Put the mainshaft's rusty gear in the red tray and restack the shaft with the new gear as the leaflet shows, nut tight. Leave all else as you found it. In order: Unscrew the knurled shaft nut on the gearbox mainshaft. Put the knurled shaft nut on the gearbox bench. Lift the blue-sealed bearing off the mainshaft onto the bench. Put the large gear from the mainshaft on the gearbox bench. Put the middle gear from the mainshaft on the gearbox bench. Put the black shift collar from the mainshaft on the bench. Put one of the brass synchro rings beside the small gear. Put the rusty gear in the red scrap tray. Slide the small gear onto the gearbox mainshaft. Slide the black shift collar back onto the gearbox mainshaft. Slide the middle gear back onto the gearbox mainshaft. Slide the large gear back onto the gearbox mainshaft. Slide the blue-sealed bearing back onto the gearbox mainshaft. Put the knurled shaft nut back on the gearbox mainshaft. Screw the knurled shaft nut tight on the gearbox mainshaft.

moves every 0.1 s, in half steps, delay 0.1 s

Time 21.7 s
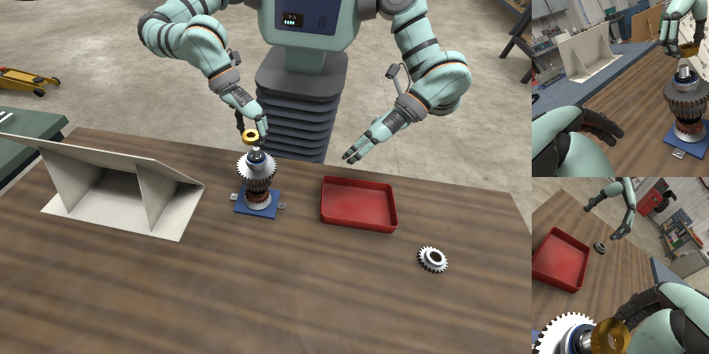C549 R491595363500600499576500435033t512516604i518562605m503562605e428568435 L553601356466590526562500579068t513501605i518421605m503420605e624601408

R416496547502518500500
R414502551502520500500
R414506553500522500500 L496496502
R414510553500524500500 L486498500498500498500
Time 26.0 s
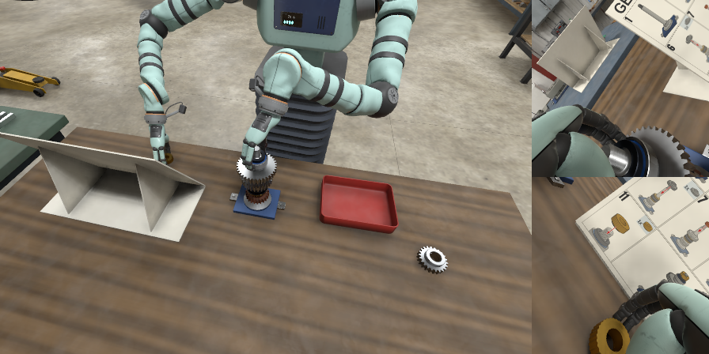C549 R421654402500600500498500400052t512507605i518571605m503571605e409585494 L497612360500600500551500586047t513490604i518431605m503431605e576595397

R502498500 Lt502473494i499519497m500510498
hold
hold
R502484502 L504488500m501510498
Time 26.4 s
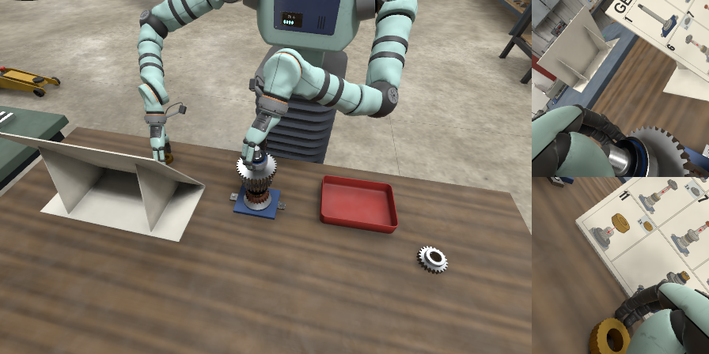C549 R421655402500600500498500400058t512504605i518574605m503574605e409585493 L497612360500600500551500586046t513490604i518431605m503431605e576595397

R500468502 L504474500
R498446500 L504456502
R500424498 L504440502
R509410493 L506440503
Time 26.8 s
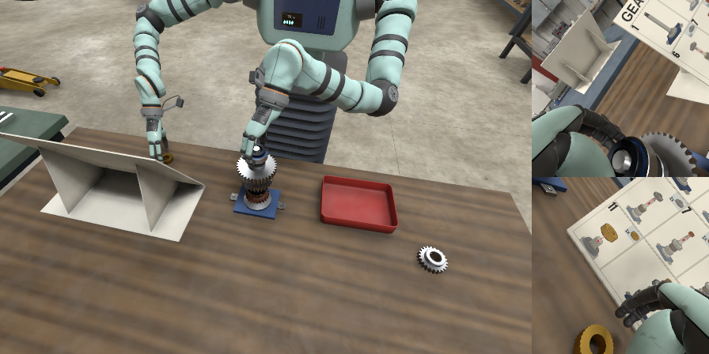C549 R420644402500600500498500400058t512504605i518574605m503574605e406578494 L497604360500600500551500586046t514490604i518431605m503431605e575592395

R518404486 L508452505
R526402481 L517464508
R535404478 L533472512t500473494
R539406476 L550482518
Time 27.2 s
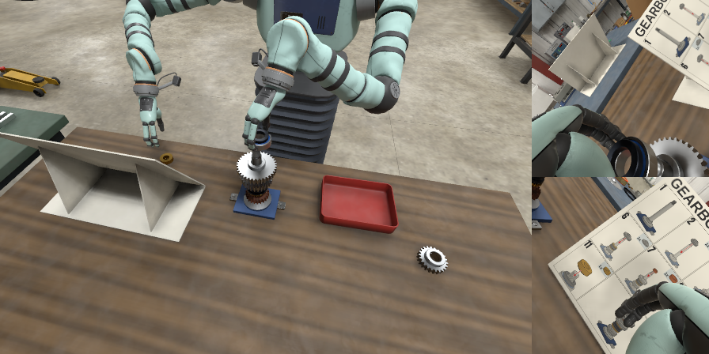C549 R425623397500600500498500400058t513504605i518574605m503574605e404568491 L500596361500600500551500586046t514490604i518431605m503431605e575591394

R541408474 L566492524
R543408473 L572506526
R545408473 L570520526
R548412471 L564538523
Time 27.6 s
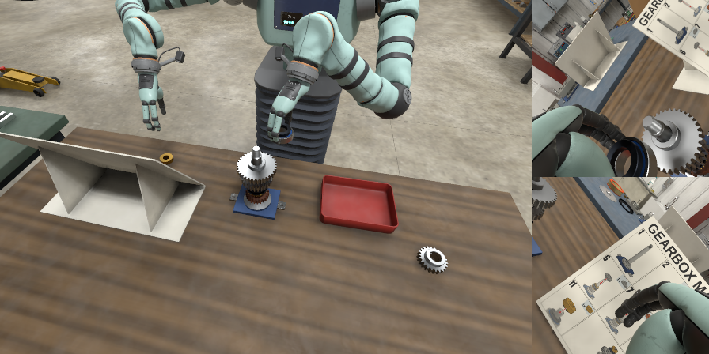C549 R434603391500600500498500400058t512504605i518574605m503574605e403561482 L515597366499600499551501586046t513490604i518431605m503431605e587597396

R548416469 L556556520
R554424464 L546572517
R563434459 L538584516
R569452457 L531592512
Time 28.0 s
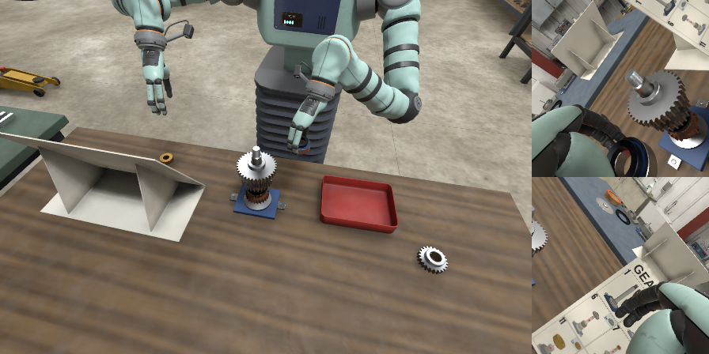C549 R446587383500600500498500400058t512504605i518574605m503574605e406558467 L525613370500600500551500586046t513490604i518431605m503431605e600607405

R571474456e533510417 L523594509
R572500454 L517594508
R572522452 L511596505
R569542455 L508590505
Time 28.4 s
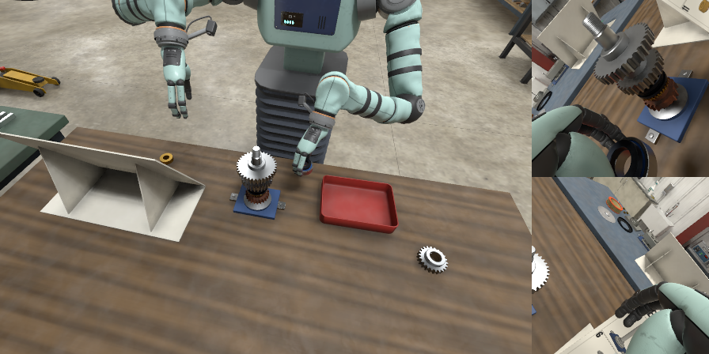C549 R461587372500600501498501400058t512504605i518574605m503574605e414561450 L528635371500600500551500586046t513490604i518432605m503431605e608613414

R567556459 L506580505
R565564463 L502566502
R566566465 L500548502
R570562472 L500532502
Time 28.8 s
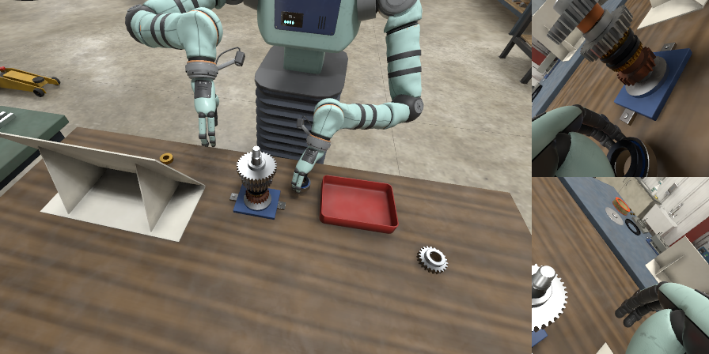C549 R476601363500600501498501400058t513504605i518574605m503574605e425569439 L529651371500600500551500586046t513490604i518432605m503431605e610616418

R573558478 L502520502
R572550488 L502510502
R569538496 L500502502
R556528500
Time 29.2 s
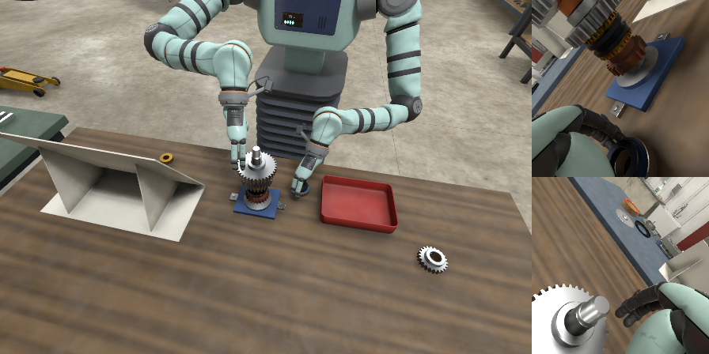C549 R490611359500600501498501400058t512504605i518574605m503574605e433575433 L529654371500600500551500586046t513490604i518432605m503431605e610616419

R540518502
R522508502
R508502503
hold
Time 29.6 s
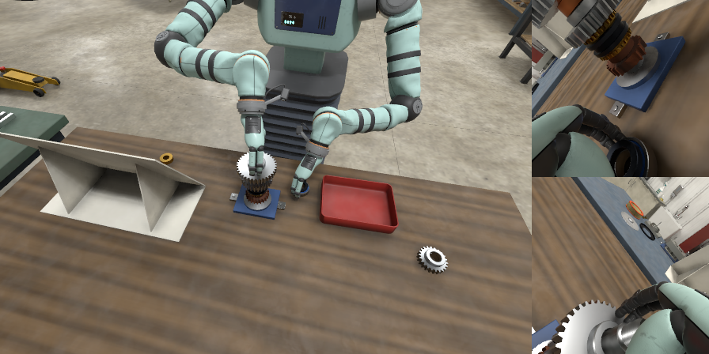C549 R497615359500600500498500400058t512504605i518574605m503574605e440579430 L529654371500600500551500586046t512490604i518432605m503431605e610616419

hold
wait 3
R500498504 L498498502
hold
hold
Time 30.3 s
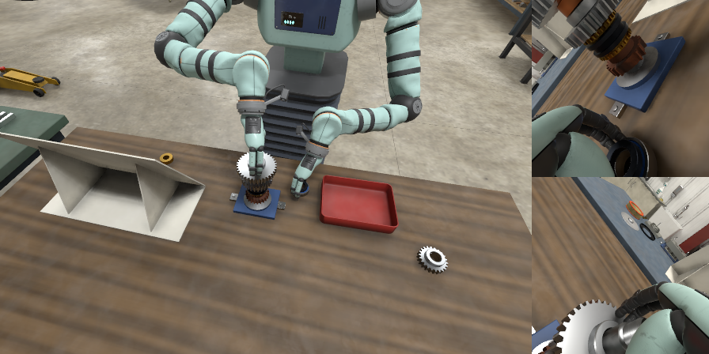C549 R497615359500600500498500400058t512504605i518574605m503574605e440579430 L529654371500600500551500586046t512490604i518432605m503431605e610616419

Rt500501500i500499500m500499500 Lt502475495i499518497
Rt500506500i500493500m500494500 Lt501488498i500509499m500505499
Rt500512500i500488500m500488500 Lt500501500i500499500m500500501
Rt500512500i500488500m500488500 Lm500499500
Rt500511500i500488500m500488500 Lt500501500i500498500m500498500
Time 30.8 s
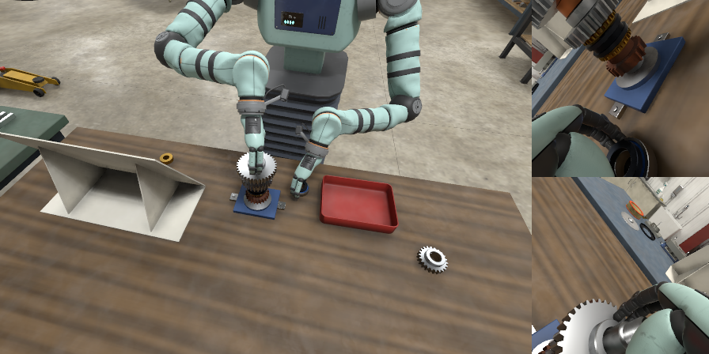C549 R497615359500600500498500400040t513512605i518565605m503564605e440579430 L529654371500600500551500586050t512493604i518430605m503430606e610616419

Rt500499500i500499500m501500500 Lt500501500i500498500m500498499
Rt501514497i499491498m501497498 Lt500502500i500497500m500497500
Rt502528492i499483495m501493496 Lt500509500i500492500m500491500
Rt503536488i499478493m500489496 Lt501512500i500487500m500487500
Rt503534489 Lt501515499i500487500m501484500
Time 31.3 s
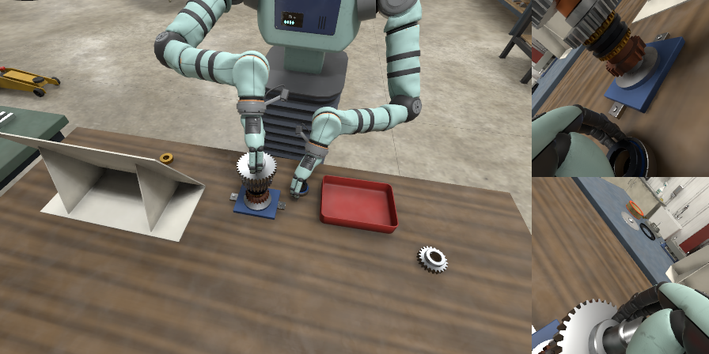C549 R497615359500600500498500400036t512514604i518563605m504563605e440579430 L529655371500600500551500586061t512498605i518424605m503424605e610616419

R500496502t504536487i499475492m500486496 Li500491499
Li500495499
hold
hold
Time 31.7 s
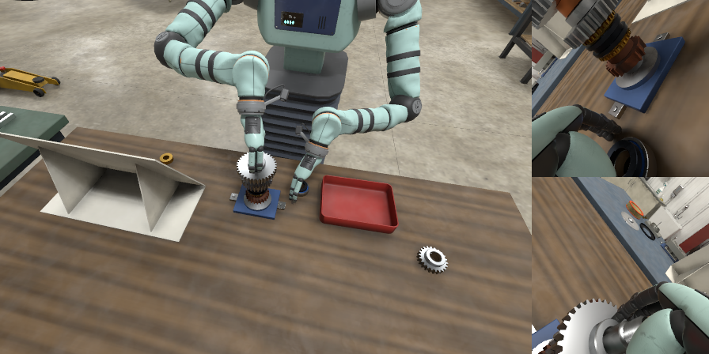C549 R497615359500600500498500400035t512515605i518563605m503562605e440579430 L529655371500600500551500586081t513510603i518411604m504410605e610616419

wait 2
R500494502
R500488502
R500482502
R502470502
R502456504
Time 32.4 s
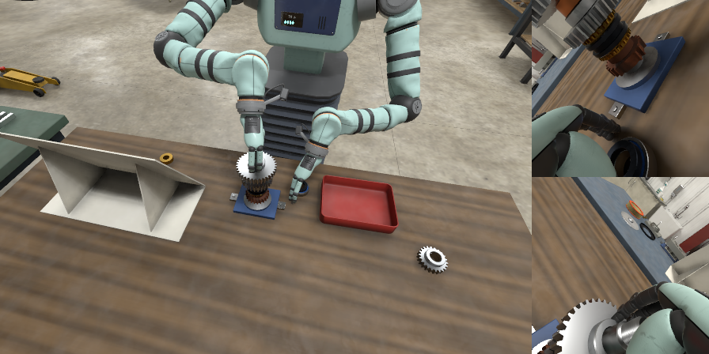C549 R497614359500600500498500400035t513514605i518563605m503562605e439578430 L529655371500600500551500586081t513510603i518411604m504410605e610616419

R502442504
R502428502
R500426502
R500432504
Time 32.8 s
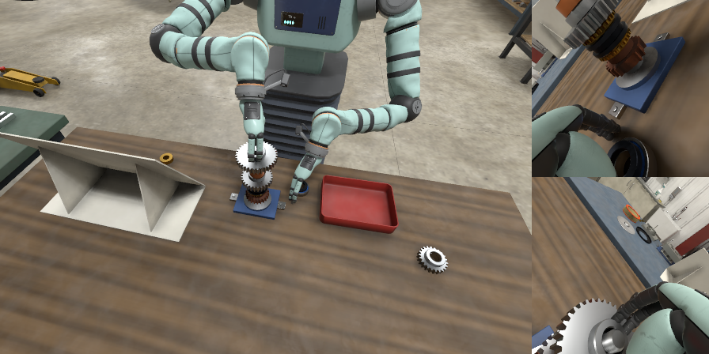C549 R497602359500600500498500400035t513514605i518563605m503562605e439570427 L529655371500600500551500586081t513510603i518411604m504410605e610616419

R491444509
R480456518
R464468530
R451478541
